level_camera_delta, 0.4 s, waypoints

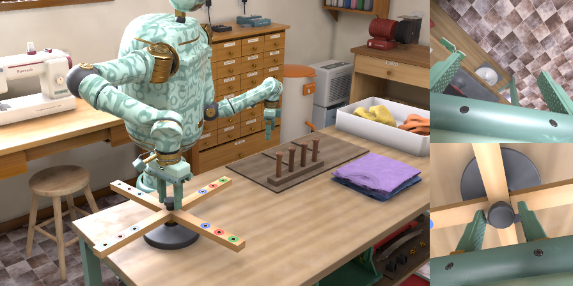R -121 649 1119, 0 100 1, -77 -1 64, 46. L 244 817 2018, 0 100 0, 26 0 97, 110. Base. Camera 1552, 0 40 92, 100 0 0

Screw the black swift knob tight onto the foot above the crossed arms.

R500500500501422500500 L500500500 B500500500
